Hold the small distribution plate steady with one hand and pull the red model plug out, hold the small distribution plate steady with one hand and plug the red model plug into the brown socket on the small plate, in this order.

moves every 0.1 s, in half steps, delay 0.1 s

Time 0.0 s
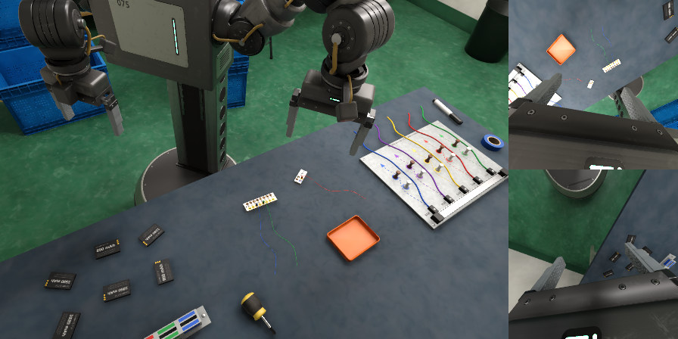C550 R424623381500600500595500468110e390529437 L539606359500600500405500532110e557529421

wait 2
Re499496496 Le503498498
R500502500e500492493 Le508494497
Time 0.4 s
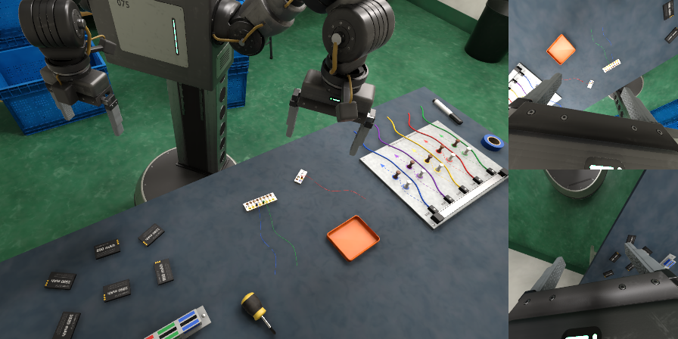C550 R424623381500600500595500468110e390529437 L539606359500600500405500532110e557529421

Re500488490 L500502500e511490495
Re501484487 Le514488493
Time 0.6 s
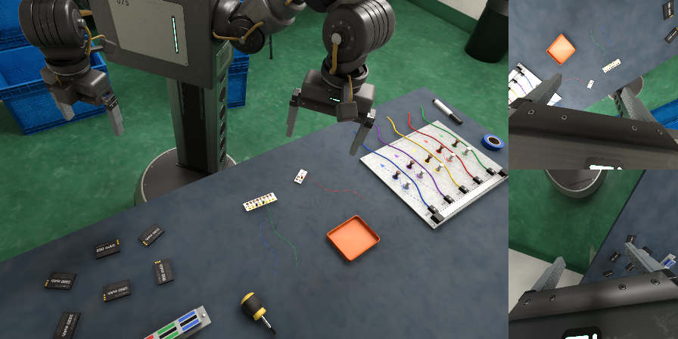C550 R424623381500600500595500467110e390528436 L539606359500600500405500533110e558529421

Re500480486 Le516484492
Re500478483 Le518482490
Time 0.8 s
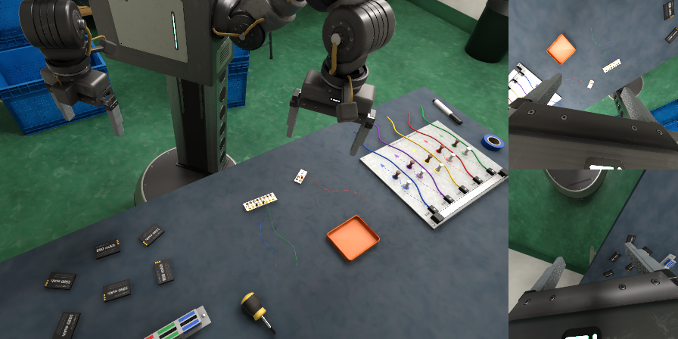C550 R424623381500600500595500467110e390526435 L539606359500600500405500532110e559527420

Re499478481 Le517480489
Re501478480 Le517480489
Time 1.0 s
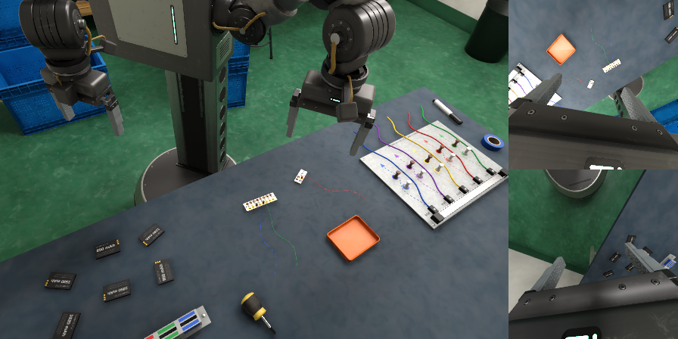C550 R424623381500600500595500467110e390524433 L539606359500600500405500533110e561525419

Re502478482 Le515480487
Re502478482 Le515480487
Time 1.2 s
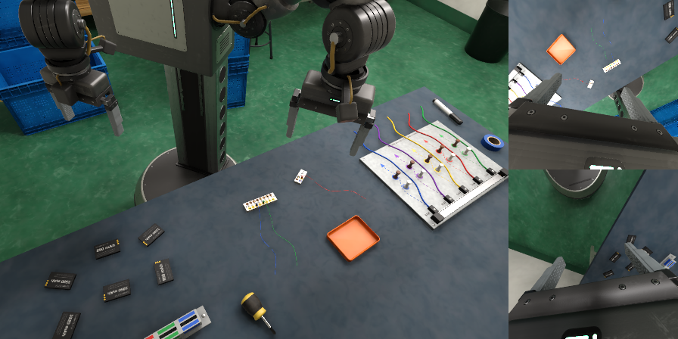C550 R424623381500600500595500467110e390522431 L539606359500600500405500532110e562523418

Re502478482 Le515480487
Re501480480 Le513478487
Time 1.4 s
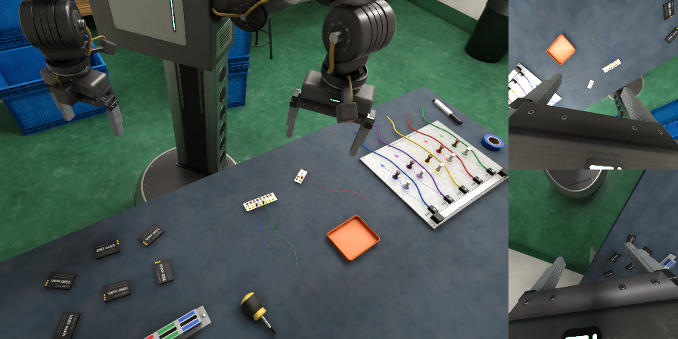C550 R424623381500600500595500468110e391519429 L539606359500600500405500532110e564521416

Re502480482 Le511480488
Re503484486 L498498501e509482489
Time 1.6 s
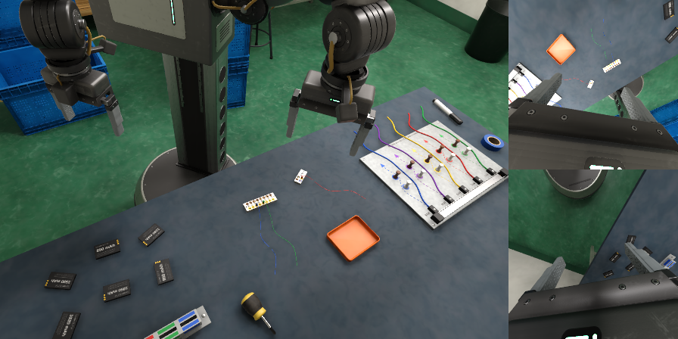C550 R424623381500600500595500468110e391517427 L539606359500600500405500533110e565519415

R498498501e502486489 Le509488492
Re502490492 Le507490493
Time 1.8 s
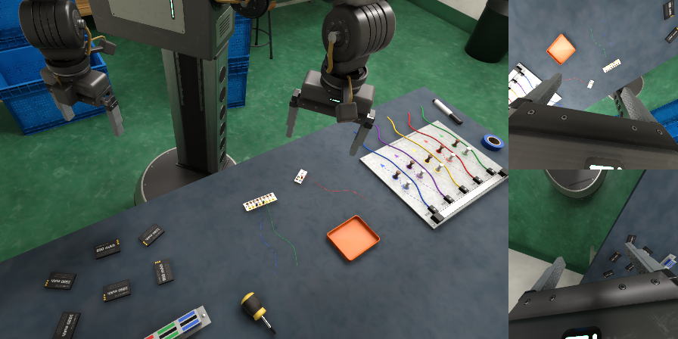C550 R424624381500600500595500467110e391516425 L539606359500600500405500532110e566517413

hold
R500498500e501496497 L500498500e502494499
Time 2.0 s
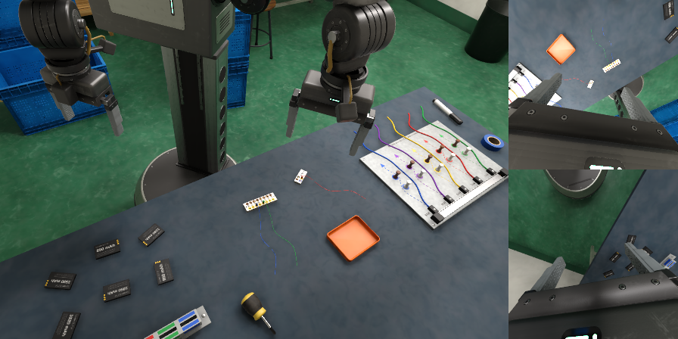C550 R424623381500600500595500467110e391514424 L539606359500600500405500533110e567516412

hold
R500498500
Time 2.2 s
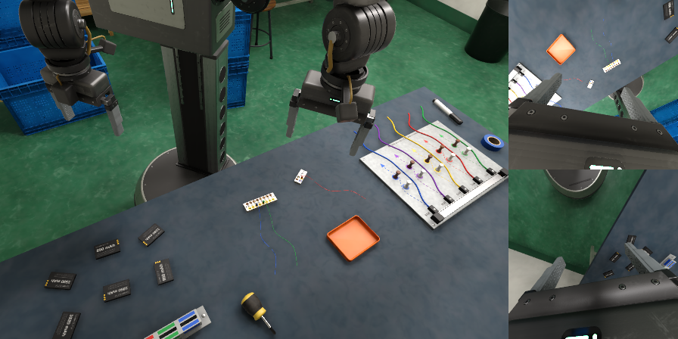C550 R424623381500600500595500467110e391514424 L539606359500600500405500532110e567515412

hold
hold
R512502504502510492484e478510489 L504512517498502501486
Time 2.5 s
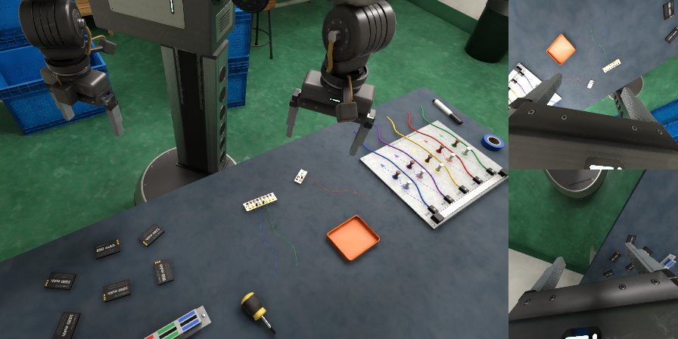C550 R424623381500600500595500467110e391514423 L539606359500600500405500533110e567515412

R529504507504522485468e453524477 L508528536495504503472
R544506511507532476500e430542465 L512542553492506503500
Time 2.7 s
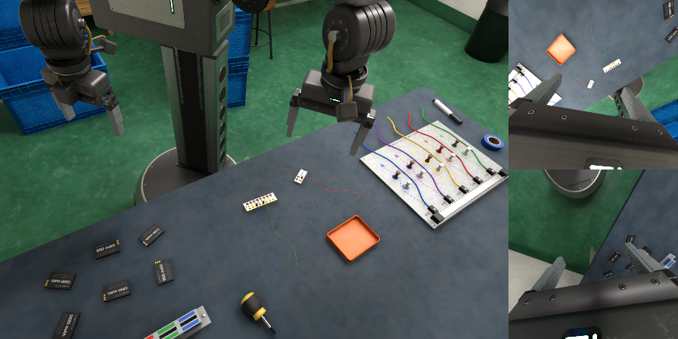C550 R425623381502600500594498465110e390515423 L540607361500600500406500533110e568516413

R554506512509540470460e426548466 L515552565491508504460
R558508511509546467500e434548470 L515562572491508504472
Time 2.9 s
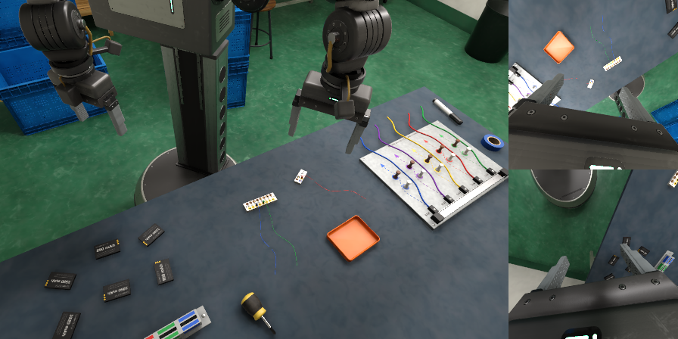C550 R430624382510599502589492455087e383519419 L541612366498600497406500535096e574520417

R559510513508546466473e444548475 L515566572491508504472
R561514512510546464500e447552476 L516570569491508504500
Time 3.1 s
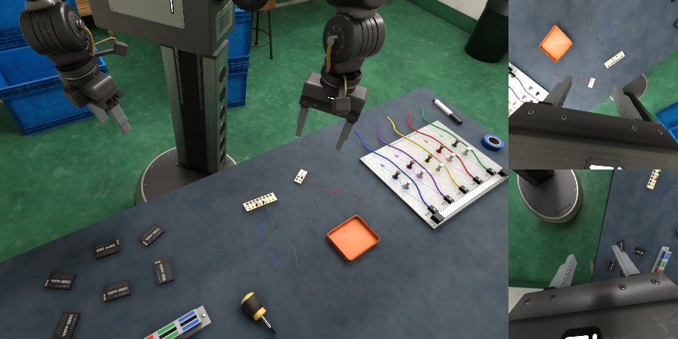C550 R436625383523597503578483440062e376524416 L543618373496600493407499538068e582527423

R560520510510546464482 L513576566491508504486
R558524511515542465500 L513578561492508503500
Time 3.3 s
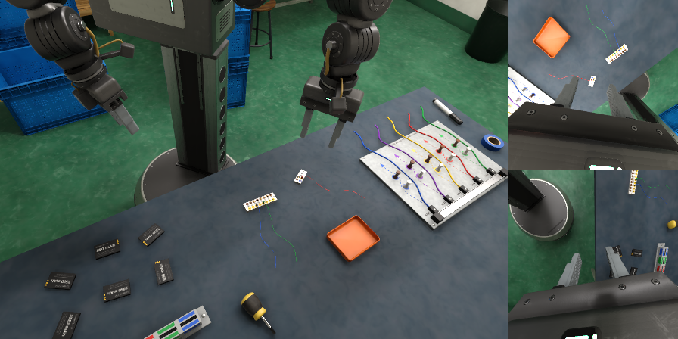C550 R442627384535594501564476427046e370529413 L545626381494599490409499541054e588535429

R558528511522540465500 L512582560492506503500
R558534511527538465500 L511582558492506503500
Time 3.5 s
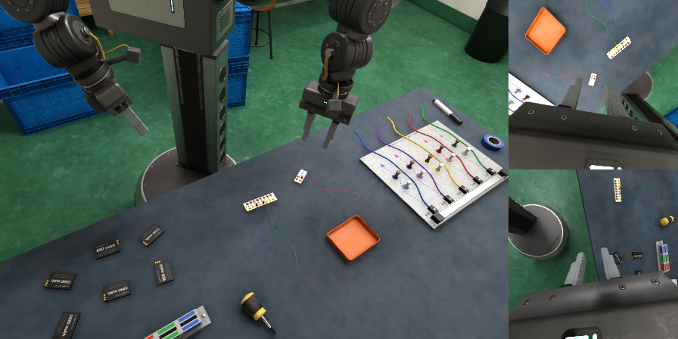C550 R449629385547588498548473417030e366537411 L546634387493599487410499544040e592540434

R558538511528536464500 L512582557493506505500
R557542512528536464500 L513582554493506505500
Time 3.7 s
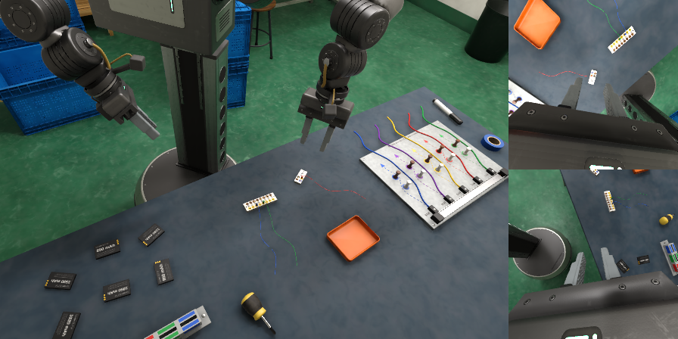C550 R455633386557582499533476408030e363546408 L547643393491598484411499546040e593542438

R556542510530534465500 L515578550494504502500
R547538509526530470500 L510566544496504501500
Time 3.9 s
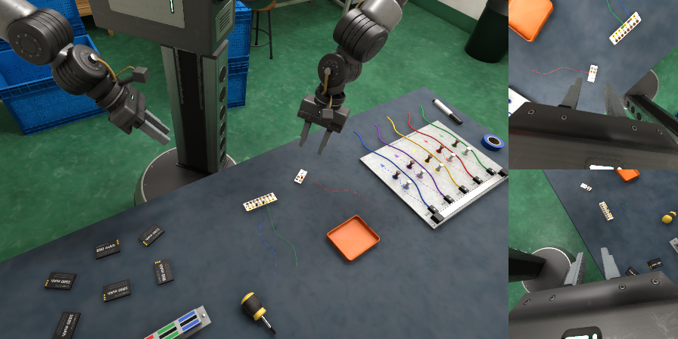C550 R461637387568574499517483403030e360558406 L548652398489598481412499548040e595545440

R539532507519526475500 L509554538496504501500
R529524507514520481500 L506542527497502502500
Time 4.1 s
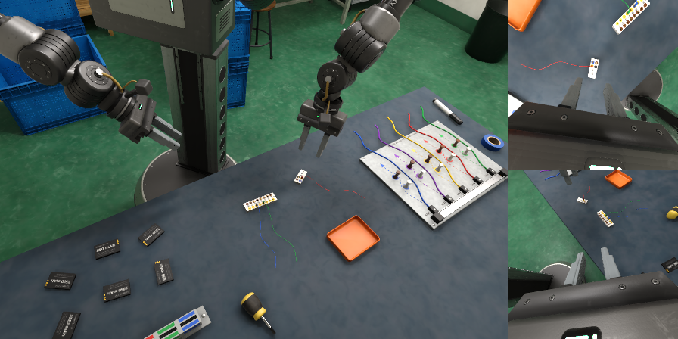C550 R467641388575566498505492400030e359569405 L550659403488597480413500549040e596547441

R521518505510514486500 L505532521497502502500
R511510502506508491500 L502518513
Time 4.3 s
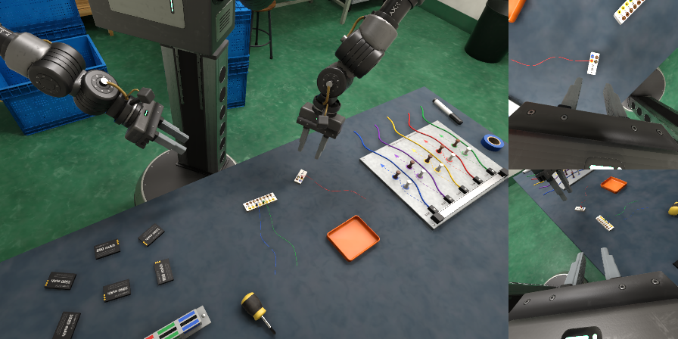C550 R470644389580560496496497400030e358577405 L550664406488597478413500550040e596550442

hold
hold
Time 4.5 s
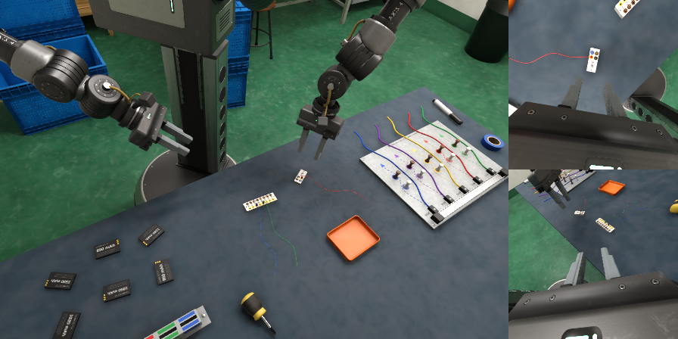C550 R471645389582558494493500400030e358581405 L551666408487597478414500550040e597551442

hold
hold
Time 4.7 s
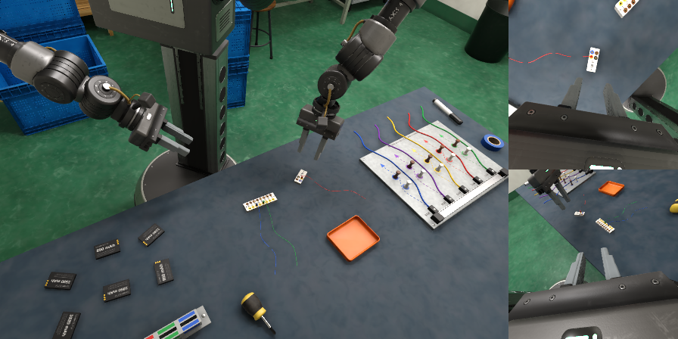C550 R471645389582557494493500400030e358581405 L551666408487597478414500550040e597551442

L496516483500498500494
L491534470500496500500
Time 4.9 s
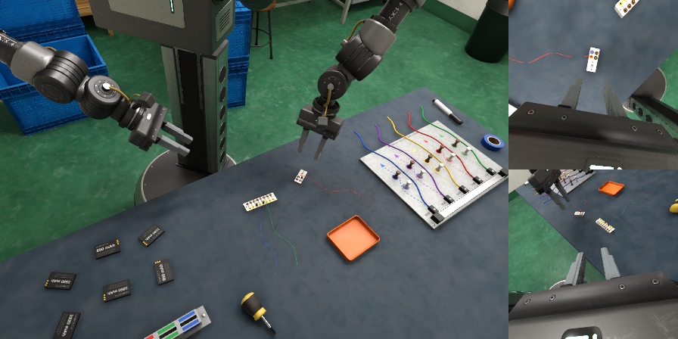C550 R471645389582557494493500400030e357581405 L551667408487597478414500550040e597551442

L489542466500496500500
L492536474
